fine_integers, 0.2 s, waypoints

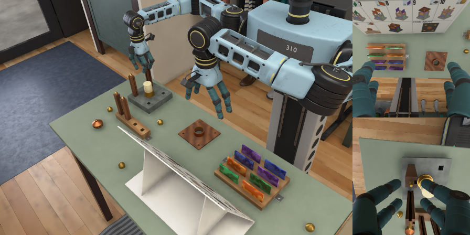R 282 -577 152, 0 0 -100, -9 100 0, 31, tips 19 -24 131, 19 24 131, -19 23 131, -19 -23 131. L 408 -52 314, 0 0 -100, 0 -100 0, 112, tips 19 66 131, 19 -66 131, -19 -66 131, -19 66 131. Base. Camera 902 434 895, -45 -59 -67, -74 67 -10
28234,-57702,15214,-1377,31357,30,3101,1881,-2365,13083,1857,2356,13052,-1857,2343,13102,-1857,-2340,13081,40811,-5230,31421,-31396,0,32,11170,1855,6612,13103,1857,-6615,13100,-1857,-6615,13100,-1857,6616,13100,0,0,0

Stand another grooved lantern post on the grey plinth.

30604,-56155,18923,-4242,31109,51,3069,1881,-2351,13061,1857,2327,13049,-1857,2363,13070,-1857,-2386,13070,40806,-5226,31425,-31408,0,16,11170,1855,6612,13103,1857,-6615,13100,-1857,-6615,13100,-1857,6616,13100,-11,-2,0
